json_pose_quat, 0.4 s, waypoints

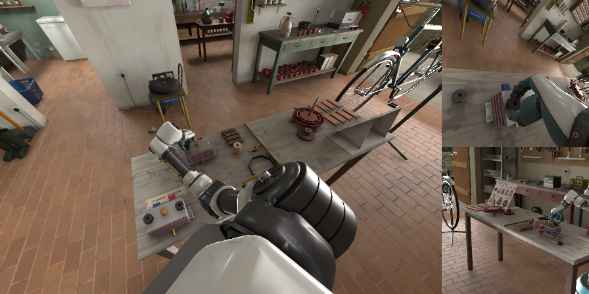R 524 -355 125, -2 0 -100, 43 -90 -1, 27, tips 13 25 124, 23 66 125, 6 67 125, -10 43 56, -22 42 51. Base. Head -50 49. Camera 42 -63 729, 42 -51 -75, -77 -64 0
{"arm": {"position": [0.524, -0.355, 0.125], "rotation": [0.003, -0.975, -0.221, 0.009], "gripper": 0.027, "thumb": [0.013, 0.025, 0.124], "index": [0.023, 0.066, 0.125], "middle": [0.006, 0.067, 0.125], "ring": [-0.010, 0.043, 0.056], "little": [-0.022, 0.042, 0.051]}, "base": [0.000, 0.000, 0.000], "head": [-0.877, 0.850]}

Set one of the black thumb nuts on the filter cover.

{"arm": {"position": [0.525, -0.357, 0.125], "rotation": [0.003, -0.975, 0.223, 0.012], "gripper": 0.012, "thumb": [0.017, 0.040, 0.120], "index": [0.022, 0.060, 0.123], "middle": [0.006, 0.059, 0.122], "little": [-0.021, 0.041, 0.052]}, "base": [-0.001, 0.000, 0.000], "head": [-0.876, 0.850]}
